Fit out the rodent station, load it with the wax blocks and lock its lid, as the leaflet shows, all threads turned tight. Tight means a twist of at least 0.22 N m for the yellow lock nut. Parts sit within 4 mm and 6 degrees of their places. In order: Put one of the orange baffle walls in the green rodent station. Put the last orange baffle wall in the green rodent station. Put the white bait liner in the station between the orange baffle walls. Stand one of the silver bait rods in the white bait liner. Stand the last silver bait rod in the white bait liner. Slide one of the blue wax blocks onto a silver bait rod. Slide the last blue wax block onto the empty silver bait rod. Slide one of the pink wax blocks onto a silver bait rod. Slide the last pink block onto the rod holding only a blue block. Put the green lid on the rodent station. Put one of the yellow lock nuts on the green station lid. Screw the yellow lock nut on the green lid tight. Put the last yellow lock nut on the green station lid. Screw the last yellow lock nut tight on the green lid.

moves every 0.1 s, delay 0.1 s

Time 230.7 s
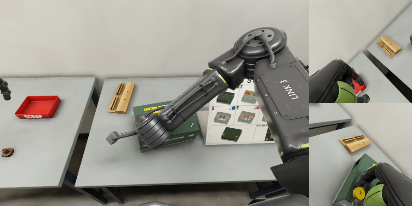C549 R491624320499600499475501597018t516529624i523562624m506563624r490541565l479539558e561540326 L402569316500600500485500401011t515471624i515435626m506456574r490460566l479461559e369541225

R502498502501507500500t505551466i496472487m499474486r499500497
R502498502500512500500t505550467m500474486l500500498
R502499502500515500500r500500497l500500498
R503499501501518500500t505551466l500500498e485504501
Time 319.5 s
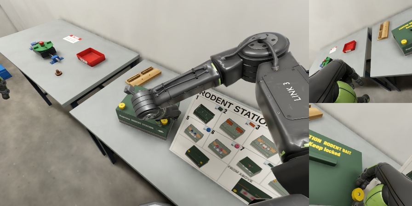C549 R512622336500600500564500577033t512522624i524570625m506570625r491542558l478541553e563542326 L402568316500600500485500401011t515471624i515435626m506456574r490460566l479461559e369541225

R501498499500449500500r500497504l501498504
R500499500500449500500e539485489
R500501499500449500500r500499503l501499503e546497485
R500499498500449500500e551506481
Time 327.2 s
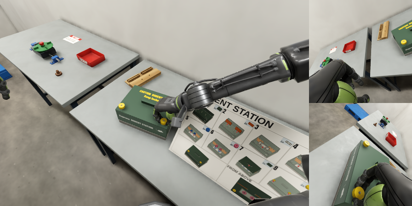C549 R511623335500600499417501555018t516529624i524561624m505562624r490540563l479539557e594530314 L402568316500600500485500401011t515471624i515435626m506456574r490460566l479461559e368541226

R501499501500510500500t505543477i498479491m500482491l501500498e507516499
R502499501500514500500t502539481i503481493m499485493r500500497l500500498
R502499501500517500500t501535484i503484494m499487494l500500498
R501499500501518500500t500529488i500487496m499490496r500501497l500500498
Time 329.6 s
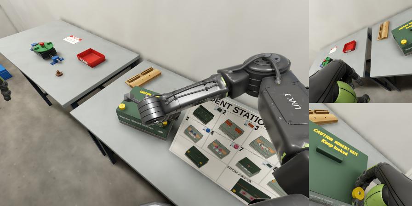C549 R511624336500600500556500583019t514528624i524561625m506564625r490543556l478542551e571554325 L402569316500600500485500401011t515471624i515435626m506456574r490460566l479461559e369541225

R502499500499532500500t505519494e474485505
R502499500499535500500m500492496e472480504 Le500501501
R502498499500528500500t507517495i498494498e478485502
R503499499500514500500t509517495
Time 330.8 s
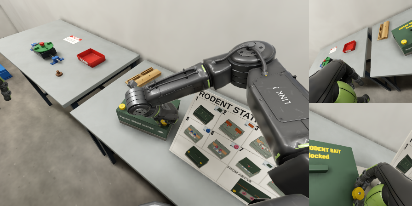C549 R512624335500600500588500548021t511527624i525562625m506564625r490543556l478542551e560547326 L402569316500600500485500401011t515471624i515435626m506456574r490460566l479461559e369542225

R501498500500457500500t503495500i499510500m500505501r500497503l501497503e518482497
R501499500500450499500t503497500i499506500r500499505l500499504
R501499499500447499500t502500500m500501500r500499504l500499503e534485493
R501499500500447500500t501501500l500501504
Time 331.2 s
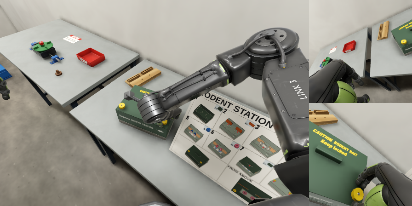C549 R512622336500600500547500588035t514521624i524572625m506571625r490541559l478540554e568539325 L402568316500600500485500401011t515471624i515435626m506456574r490460566l479461559e369541225

R501502499499447500500t501501500r500500502l501499504e548495486
R501503499500458500500r500500502l501499504
R501500499501479501500r500500502
Rr500500502
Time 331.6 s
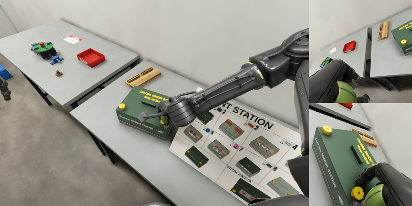C549 R511624335500600500476500597035t515522624i524572625m506572625r490541563l479539558e585537320 L402569316500600500485500401011t515471624i515435626m506456574r490460566l479461559e369542225

Rr500500502
Rr500500502
R501499500t500510500i500490500m500490500
Rt501515497i499493499m500494499r500499500l500500499
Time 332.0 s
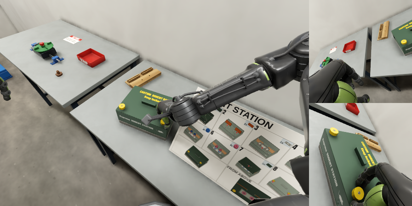C549 R511624335499600500471500596035t515522624i524572625m506572625r490541565l479539560e587537319 L402569316500600500485500401011t515471624i515435626m506456574r490460566l479461559e369542225

Rt500504500i500497500m500497500r500500501l501500500
Rt501505499i499498500m500499500l501500500
Rt503527490i498487496m499488495r500500498l500500499
Rt506547474i497476490m499477489r500500497l500500497
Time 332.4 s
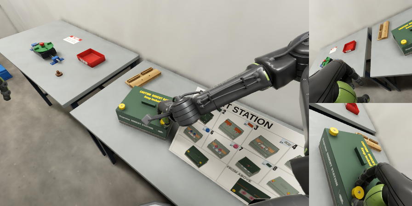C549 R511624335499600500472500596024t515527625i524566625m506566625r490540566l479539559e586537320 L402569316500600500485500401011t515471624i515435626m506456574r490460566l479461559e369542225

Rt509555463i496472486m499475486
Rt510553465i496473487m499477487r500500497l501501497
R499498501500502500500t511550468i494474488m498477488r500500497
R498498501500506500500t510546473i495475489m499480490l501501498
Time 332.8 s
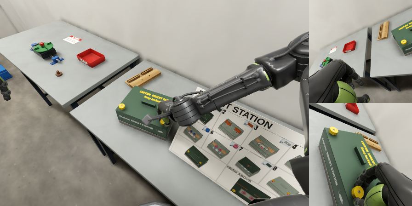C549 R511624335499600500472500596016t512531623i524562624m506561623r490540563l479539556e586538320 L402569316500600500485500401011t515471624i515435626m506456574r490460566l479461559e368542225

R498498501500510500500t510542478i496479492m499483492r500500497l500500498
R498499500500514501500t510536484i494484494m497486494l500500498
R498498499501516501500t511529489i495488496m497489496r500501497l500500498
R499499500501518500500t513521493i498491497m500493497r500501497l500501498
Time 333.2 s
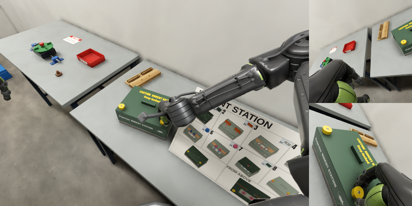C549 R511624335499600499485501599016t509531623i524561625m505562624r490540559l479540554e583539321 L401569316500600500485500401011t515471624i515435626m506456574r490460566l479461559e368542225

R500499500500524500500t514517495i498494498m500495498
R500499500500533500500t515514497i498496499m499495499r499501498l500501499e472508509
R500498500500530500500i498495498m500495498l500501499
R498498500500517500500t517521494i498489497m500495498r499502499
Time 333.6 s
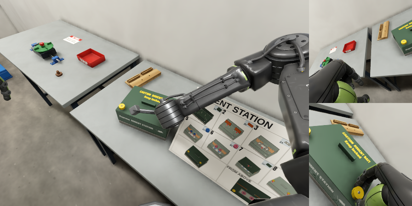C549 R511624335500600500520500598017t508530623i524563625m506561624r490541556l479541551e575542324 L402569316500600500485500401011t515471624i515435626m506456574r490460566l479461559e368542225

R497498500501505501500t517521493i498487496m500496498
R496498501501501501500t518522492
Ri497486495
Rt513514496i498491497m500498499
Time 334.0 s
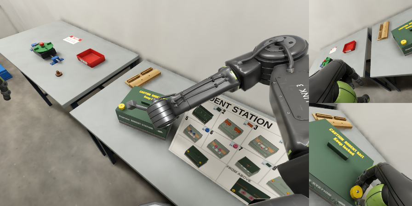C549 R512624335500600500533500594014t509532623i524563625m506558623r490543556l478542551e572544325 L401569316500600500485500401011t515471624i515435626m506456574r490460566l479461559e368542226

Rt504504499i500497499m500499500
Rt500499500i501501500m500502500
Rt501497500i500504500m500504500
Rt503495500i500506500m500506500
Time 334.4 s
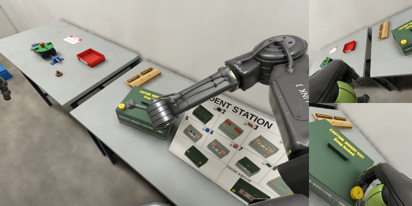C549 R512624336500600500534500594017t506530623i524564625m506560623r490543556l478542551e572544325 L401569316500600500485500401011t515471624i515435626m506456574r490460566l479461559e368542226

Rt508492501i500507500m500511501r500499502l500499501
Rt509493501m501511502r500498506l501498505
Rt506496501r500499505l500498504
Rt502500500m500502501r501497504l501498504
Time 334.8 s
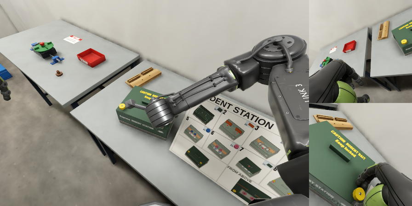C549 R511624336500600500534500594035t514521624i524571625m506572625r490541560l478540554e572543324 L402569316500600500485500401011t515471624i515435626m506456574r490460566l479461559e369542225

Rm500499500r500498504l501498503
R501499499500498500500t500501500
R500497499500491500500r500500502
R500496499500482500500r500501501l500501501
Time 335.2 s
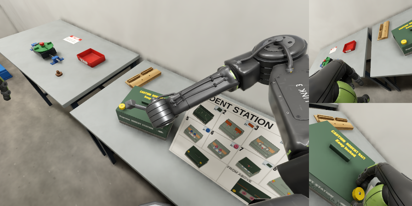C549 R511623335500600500531500595035t515522624i524571625m506572625r490539564l479538558e572543324 L402569316500600500485500401011t515471624i515435626m506456574r490460566l479461559e369542225

R500497499500470500500r500501501e523490493
R501499499500460500500r500501501l500501501
R501501499500455500500r500500501l500500501e538489486
R502502499500458500500r500500501l500500501e539500484
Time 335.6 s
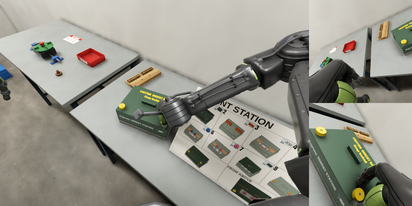C549 R511623335500600500484500599035t515522624i524571625m506572625r490540565l479539559e581540322 L402569316500600500485500401011t515471624i515435626m506456574r490460566l479461559e369541225

R501501499500474501500
R501500499
hold
hold
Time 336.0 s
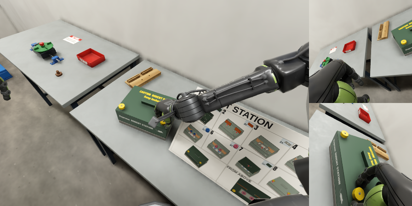C549 R510623335499600500454500589035t515522624i524571625m506572625r490540566l478539559e591540317 L402569316500600500485500401011t515471624i515435626m506456574r490460566l479461559e368542225

Rt500507500i500493500m500493500
Rt500507499i500497500m500497500
Rt502527492i498487497m499488496r500501498l501501498
Rt500499500i500495500m500495500r500500501l501500500
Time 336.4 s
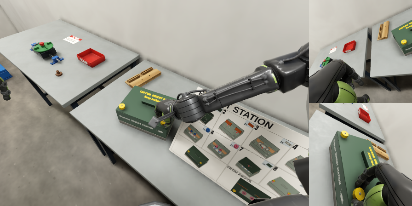C549 R510623335499600500454500589026t515526624i524567625m506568625r490540566l478539559e592540317 L402569316500600500485500401011t515471624i515435626m506456574r490460566l479461559e369542225

Rm500500501r500500501l500500501
Rt502518494i499494498m500493497r500500499l500500501
Rt505543480i497484493m499483491r500500497l500500498
Rt509555464i496476488m499475486
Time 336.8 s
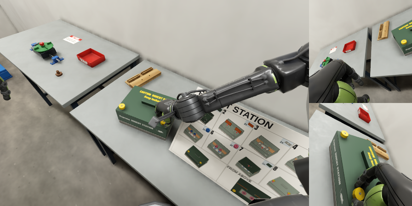C549 R511624335499600499454500589020t515528624i523562624m506564624r490540565l479539559e592540317 L402569316500600500485500401011t515471624i515435626m506456574r490460566l479461559e369541225

R501498501501501500500t509553466r500500497l501500497
R500498502501504500500t509552465i495476489m500473486r500500497l501501497
R500498502501508500500t508548470i491482492m500475487r500500497
R500498503500513500500t507543475i492484493m501479490r500500497l500500498
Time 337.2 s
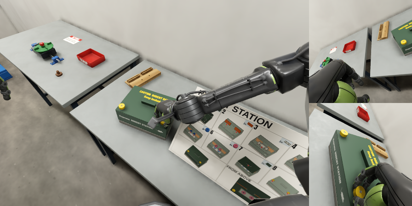C549 R510624335499600500457500590014t514532623i526559624m504564624r490540561l479540556e591540318 L401569316500600500485500401011t515471624i515435626m506456574r490460566l479461559e368542226

R501499503500516500500t508537482i496485494m501481492r500500497l500500498
R501499502501518500500t507531487i497489496m499485494l500500498
R501499502501521500500t508526490i497492497m499488495r500501498l500501498e483505508
R502499503500530500500t509521493i497495498m499490496l500501498
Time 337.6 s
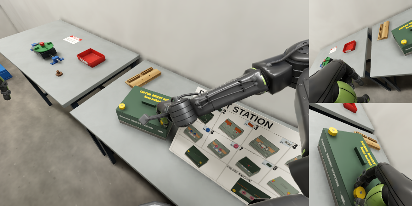C549 R510623335500600500479500598016t510531623i525559624m506565625r490540558l479540553e587543320 L402569316500600500485500401011t515471624i515435626m506456574r490460566l479461559e369541226

R503499503500534500500t511518495i497497499m500491497r500501499e471509510
R504499502500523500500t513518495i498497499m500490496r499501499l500501499
Rt507522492i498495498m500486494
Rt505527489i498492497m499484493r499501499
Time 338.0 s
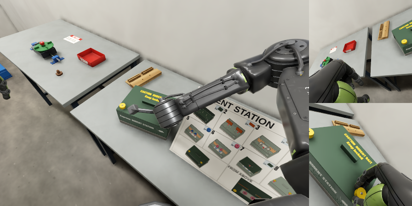C549 R511623335500600500514501599017t517531624i523560624m507565625r490541557l478541551e579545323 L402569316500600500485500401011t515471624i515435626m506456574r490460566l479461559e370541226

Rt504532485i498488495m499482492r500502499
R504499500501505499500t504536482i498486494m498481491
R504499501501518499500
R505499501500527500500t504535483
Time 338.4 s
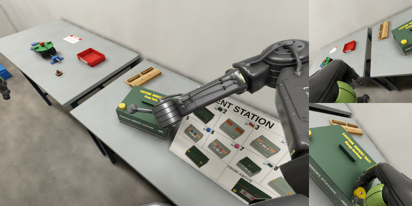C549 R510623335499600500519500598015t517532623i524559624m506565625r490543556l478541551e578545323 L402568316500600500485500401011t515471624i515435626m506456574r490460566l479461559e369541226

R505499501500520500500t505534484i497488496
Rt507533485i497490496m501481492
Rt508530487i498492497m501482493
Rt508527489i499494498m501486495
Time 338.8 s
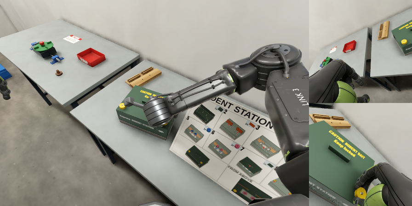C549 R510623335499600500539500592016t513531624i523558624m506566625r490543556l478541551e573548324 L402568316500600500485500401011t515471624i515435626m506456574r490460566l479461559e370541225

Rt505519494i499496499m500490497
Rt501506499i499498500m499497499
Rt499499500i499501500m499501500
Rt499498499i500503499m499503499
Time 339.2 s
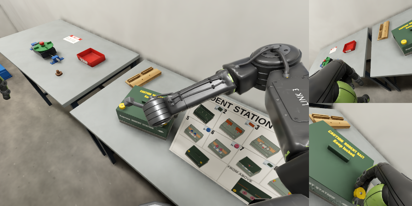C549 R511623336499600500539500592019t514529624i524560625m507566625r490543556l478541551e573548325 L402568316500600500485500401011t515471624i515435626m506456574r490460566l479461559e369541226

R504500499t499495499i500505499m499505499
Rt500493499i500510500m500507500r500500503l501498503
Rt501493500i500511501m500503500r500498506l501498505
Rt501497501i500506502m501500501r500496505l500499504
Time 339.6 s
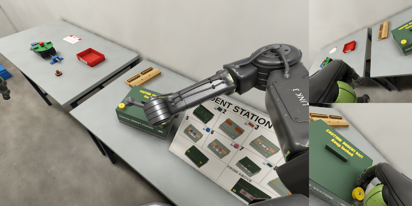C549 R511623336500600500540500592033t514522623i523568624m506572625r490543558l479540553e572548324 L402568316500600500485500401011t515471624i515435626m506456574r490460566l479461559e369541225

Rt501500501i500501501r500498505l500500502
Rr500501503l500500502
R501499499500499500500r500501503e499495501
R502497499500496500500t500501500r500500502l500500502
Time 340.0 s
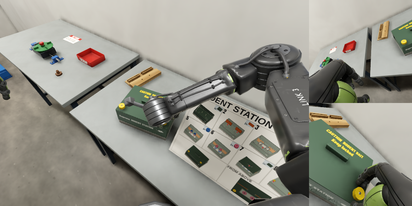C549 R511623336500600500540500592035t515521624i523571625m507571626r490541564l478540557e572548324 L402568316500600500485500401011t515471624i515435626m506456574r490460566l479461559e369541225

R502496499500490500500l500500502
R502498500500478500500r500499501
R501501499500471500500
R501501499500480500500r500500501l501500501
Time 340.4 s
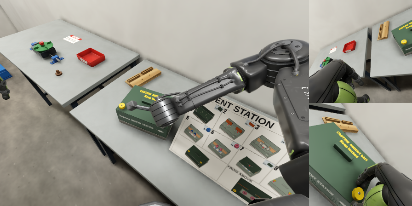C549 R511622335500600500518500598035t515522624i523571625m507571626r490540565l478539559e576545324 L402568316500600500485500401011t515471624i515435626m506456574r490460566l479461559e369541225

hold
hold
Rt500501500i500499500m500498500
Rt500510500i500495500m500494500
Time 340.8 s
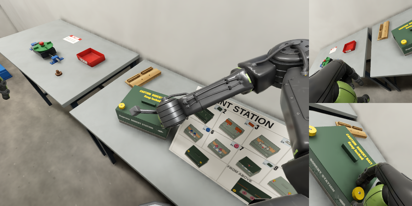C549 R511623335500600500506500600034t515522624i523571625m507571626r490540566l479539559e580545322 L402568316500600500485500401011t515471624i515435626m506456574r490460566l479461559e369541225

hold
Rt500505500i500495500m500494500
Rt500499500i500495500m500495500
Rt500503499i500499500m500498499
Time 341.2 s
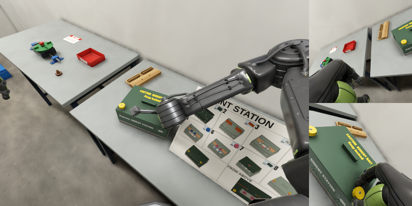C549 R511623335500600500507500600023t515527625i523566625m507565626r490540566l479539560e580545323 L402568316500600500485500401011t515471624i515435626m506456574r490460566l479461559e369541226

Rt502524492i499491497m499490495r500500498l500500499
Rt504540482i498484493m499484491r500500497l500500497
Rt505542480i498483493m499482491
R501499501501502500500t505543478i497482493m499480490r500500497l501500497
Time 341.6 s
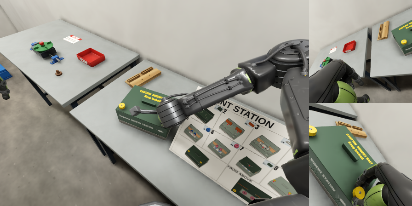C549 R511623335500600499507501600018t516530624i524562624m507563625r490540564l479540558e580545322 L402568316500600500485500401011t515471624i515435626m506456574r490460566l479461559e369541226

R501499501501506500500r500500497e493500503
R501499501500511501500t504540480i497484494m498481491r500500497l501501498
R501499501500514501500t503536483i498486494m497483492r500500497l500500498
R502499501501517500500t504532487i499489496m498486494l500500498
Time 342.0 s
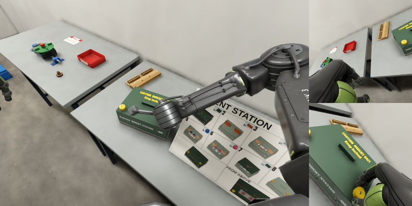C549 R511625335499600499517501598017t514530624i523561624m507564625r490540561l479540555e578547323 L402570316500600500485500401011t515471624i515435626m506456574r490460566l479461559e369542225

R503499500501519500500t504527490i499492497m499488495r500501497l500500498e483504504
R503499500500524500500t506524491i499495498m500489495l500501498
R504499500500530500500t507521493i499496499m499489496
R504499500500526500500t509519494i499497499m499488495r499501498l500501499
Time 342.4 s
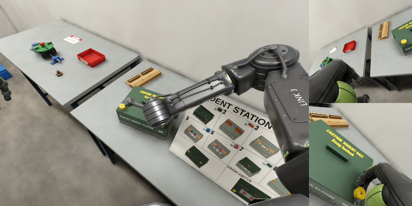C549 R511624336499600500546500589018t510531624i524561624m506566625r490541558l479541552e572549325 L402569316500600500485500401011t515471624i515435626m506456574r490460566l479461559e369542225

Rt511522493i498495499m499486495l500501499
R504499500500504499500t512523492i498494498m500486494r499501499
Rt513525491i498493497r500502499
Rt513526490i498492497
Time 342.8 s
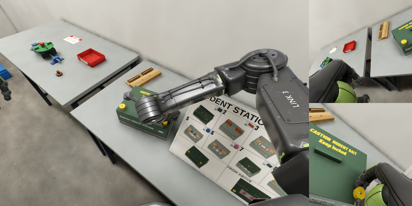C549 R511624336500600500560500580017t509530624i524561624m506564625r490542556l478542551e568552325 L402569316500600500485500401011t515471624i515435626m506456574r490460566l479461559e369542225

R503499500500509500500
R504499500500521500500t514527490m499486494e488501502
R504498500500521500500t514528489i497491497m499485493e487498502
R504498499500512500500t515528489
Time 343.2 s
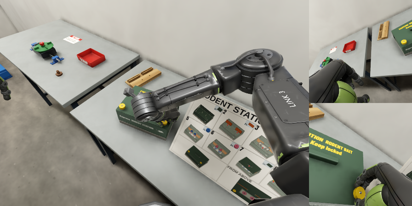C549 R511623335500600500573500568017t510530624i525562624m506563625r490543556l478542551e566551326 L402569316500600500485500401011t515471624i515435626m506456574r490460566l479461559e369541225

Ri497489496m500488495
Rt514527490m500489496
hold
R501499501500509500500e492494501
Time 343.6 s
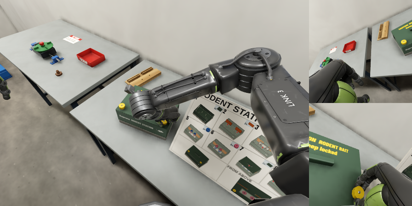C549 R511623335500600500577500564017t511530624i524563625m506563625r490543556l478542551e564551326 L402568316500600500485500401011t515471624i515435626m506456574r490460566l479461559e369541226

R501499501500521500500t515526490i498489496m500490495e483485502
R501498501501521500500t516525491i498490497m500490496e483484502
R501498501501512500500
Rm500491496
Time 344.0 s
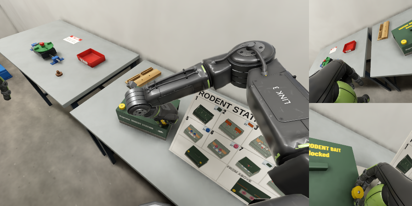C549 R512624335501600500589500546017t510530624i524563625m506562625r490543556l478542551e559547327 L402569316500600500485500401011t515471624i515435626m506456574r490460566l479461559e369541226

Rt516523492i497489496
Rt515521493i497490497m500493497
Rt508510498i499495499m500497499
Rt501500500i501500500m500501500
Rt500498500i500502500m500502500
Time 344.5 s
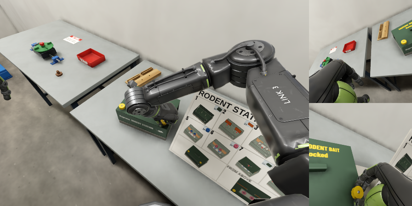C549 R512624335501600500589500545018t510530624i524564625m506562625r490543556l478542551e559547327 L402569316500600500485500401011t515471624i515435626m506456574r490460566l479461559e369541226

Rt501496500i500505500m500504500
Rt504492500i499509500m500508500r500498502l500499502
Rt506493500i500506500m500509500r500499504l500499503
Rt505496500m500505500r500498507l501497504
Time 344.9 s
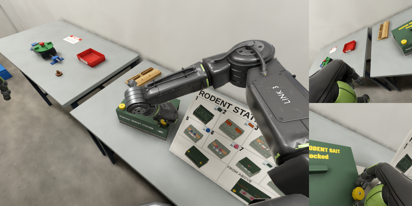C549 R512624336501600500590500544031t511523624i524571625m506569625r490542557l478541552e559547326 L402569316500600500485500401011t515471624i515435626m506456574r490460566l479461559e369541225

Rt503500500l501499505
R502498499500498500500r500500504l500500503
R501497499500495500500r500500502l500500503
R501497500500489500500r500500502
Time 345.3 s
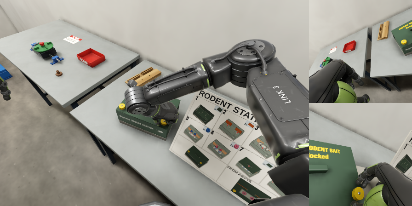C549 R512623336501600500589499546035t515522624i524572625m506572625r490541563l478540557e559547326 L402569316500600500485500401011t515471624i515435626m506456574r490460566l479461559e369541225

R501498500500482500500
R501498499500473500500r500500502l501500501
R500499499500464500500r500499501e515487498
R500500499500459500500l500500501
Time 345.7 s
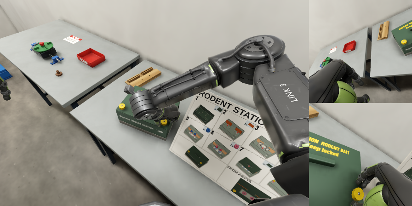C549 R511623336500600500570500572035t515522624i524572625m506572625r490541566l479539559e562544326 L402569316500600500485500401011t515471624i515435626m506456574r490460566l479461559e369541225

R500501499500457500500e525487495
R501501499500467500500
R501500499
R500499499500497501500
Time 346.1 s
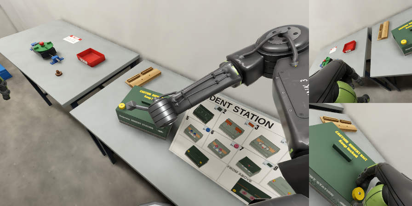C549 R511623335500600500524500597035t515522624i524572625m506572625r490540566l478539560e571538324 L402568316500600500485500401011t515471624i515435626m506456574r490460566l479461559e369541225

hold
Ri499499500
Rt500511500i499489500m500489500
hold
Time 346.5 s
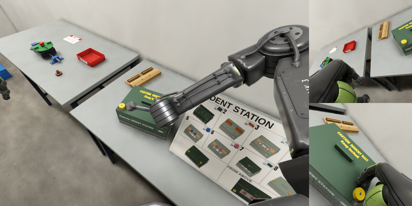C549 R511623335500600500523500597034t515522624i524571625m506572625r490540566l478539560e572538324 L402568316500600500485500401011t515471624i515435626m506456574r490460566l479461559e369541225

Rt500506499i500497499m500498499
Rt503525491i499490496m499491495r500500498l501500498
Rt506544476i497480491m499480489r500500497
Rt507547471i497477490m499477488r500500497l501500497
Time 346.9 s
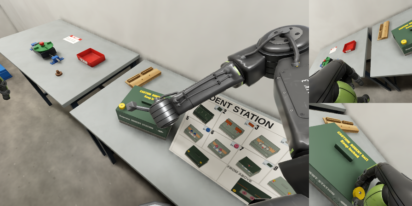C549 R511623335500600500524501597018t516530623i523562624m506565624r490540565l479539559e572538324 L402568316500600500485500401011t515471624i515435626m506456574r490460566l479461559e369541225

R502499501501503500500t507549467i496476488m499475486r500500497
R503499501501506500500i495477489r500500497l501500497
R504499501500511500500t507547469i493481491r500500497
R505499502500515500500t508543473i494491496m500474487r500500497l500500498
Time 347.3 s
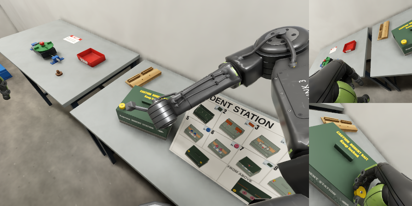C549 R511623335499600500528500596011t514534622i527553621m504566624r490540561l479539555e572539325 L402568316500600500485500401011t515471624i515435626m506456574r490460566l479461559e369541226

R506499502500518499500t508538478i494494497m501479490r500501497l500500498e488502503
R507499501500520499500t510534483i497495498m500480492l500501498e488503503
R508499501500522499500t510530485i497497498m498481492r500501498l500501498e486506502
R508499500500525500500t511528487i498498499m498476490e489507502
